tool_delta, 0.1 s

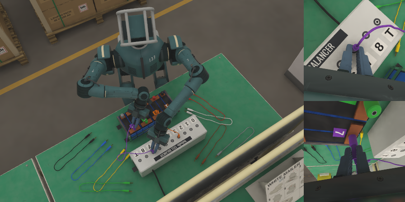R -160 1470 623, -28 81 -52, 87 0 -49, 10. L -53 1477 476, -28 82 -50, -87 0 49, 10. Base. Camera 1617, -4 88 47, 100 4 0

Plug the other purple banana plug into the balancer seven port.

R499500498500502500490 L502499499500499500490 B500500500
